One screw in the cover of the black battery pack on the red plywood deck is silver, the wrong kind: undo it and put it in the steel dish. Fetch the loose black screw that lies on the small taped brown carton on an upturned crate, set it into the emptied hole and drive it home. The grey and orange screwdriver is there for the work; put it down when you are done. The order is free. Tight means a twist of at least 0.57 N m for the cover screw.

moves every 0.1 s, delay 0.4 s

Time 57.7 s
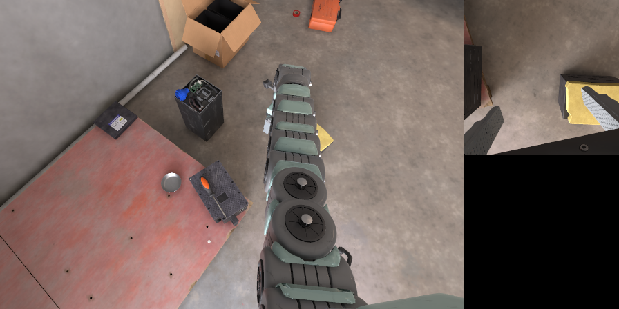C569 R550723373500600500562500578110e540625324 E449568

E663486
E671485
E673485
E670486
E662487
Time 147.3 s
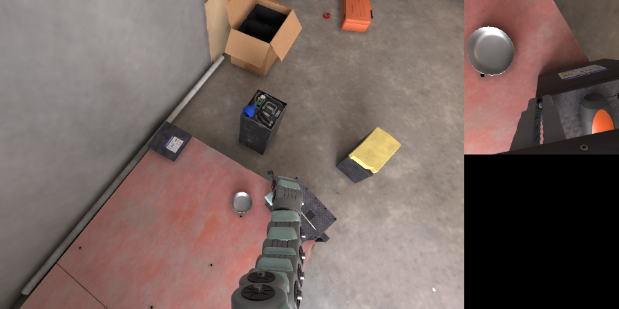C569 R549780299500600499579500562006e538676254 E474569

R500492500
R500483500
R501478499
R499477500501500501500
R487479501504500501500e504496481
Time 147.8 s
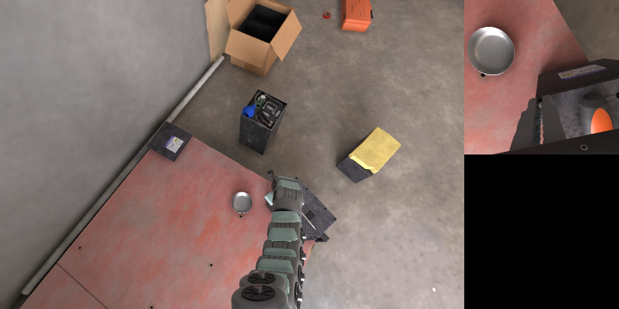C569 R548779299500600499579500562006e538675254 E474569

R472483504509500500500e496500473
R458493503512500500500e485507467
R452502504514500501500
R451507505513500501500
R453510505511500500500
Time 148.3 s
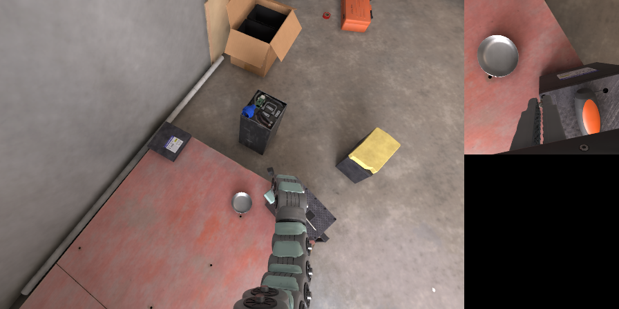C569 R545767300500600505578497562006e541673246 E474569

R457517504508500500500
R463521502504500501500
R478513502
R492505500
hold
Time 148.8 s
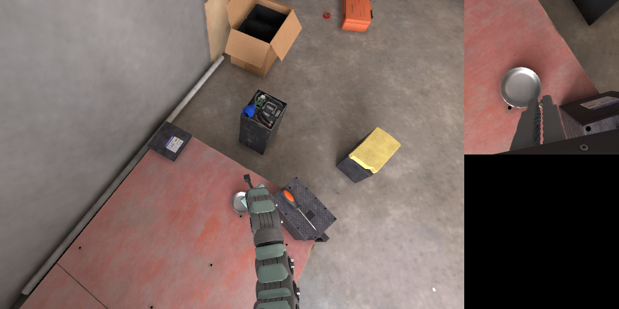C569 R521770302501597525578484560006e529678232 E474569

hold
hold
hold
R500502500
R500508500e499508499
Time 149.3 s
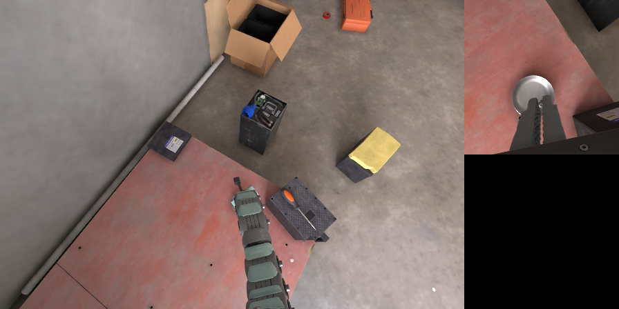C569 R513774302500596527579483559006e522681232 E474569

R500515500e499517498
R500522499e500522499
R500527500e499523501
R500525501e499523501
R500523501e500522499
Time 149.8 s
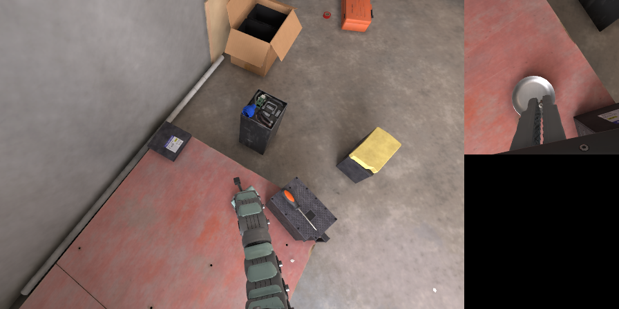C569 R513775302500596527579483559006e522680232 E474569

R500521499e501522499
R500521499e500522499
R500519500e500521498
R500514500e501518498
hold
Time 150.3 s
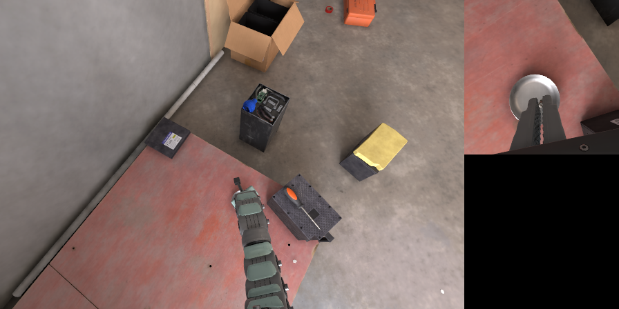C569 R513776302500596527579483559006e521681232 E474569

hold
hold
hold
R500501500
R500505499
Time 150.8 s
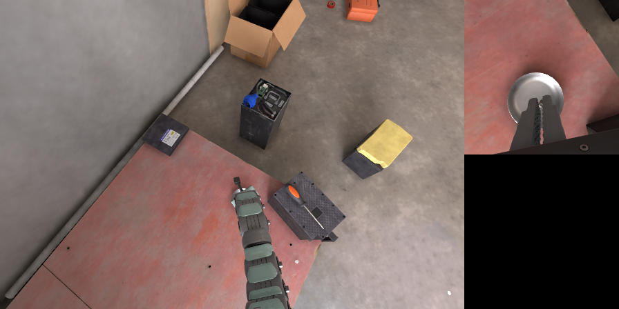C569 R513774302500596527579483559006e522681231 E474569

R501521497500499499500
R502537495
R502542494500499499500
R502537496501499499500
R502530498
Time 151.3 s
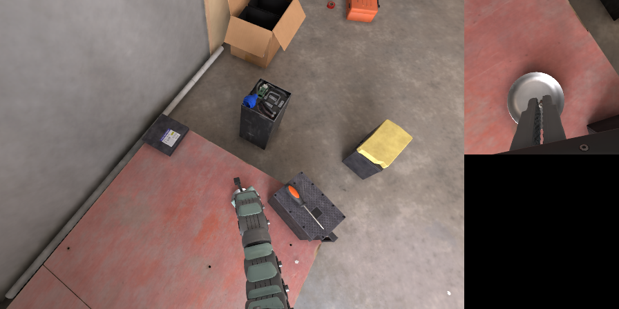C569 R513776302500596527579483560006e522682232 E474569

R501523499
R500515501
R500510500
hold
hold
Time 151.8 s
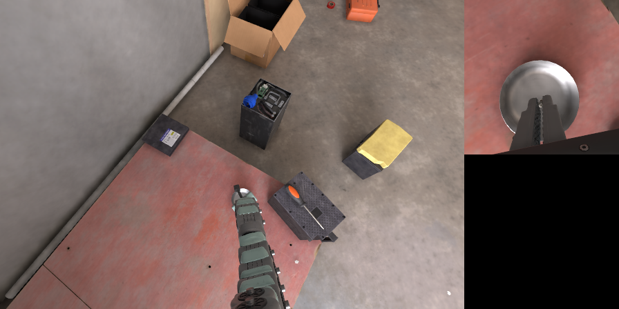C569 R514796300500596528577482561006e518686239 E474569

hold
R500500500500500500540
hold
hold
hold
hold
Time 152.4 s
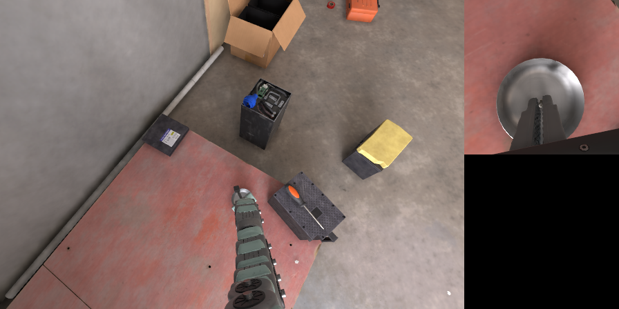C569 R514800300501596528577482561006e516687243 E474569

hold
hold
hold
hold
R500492500
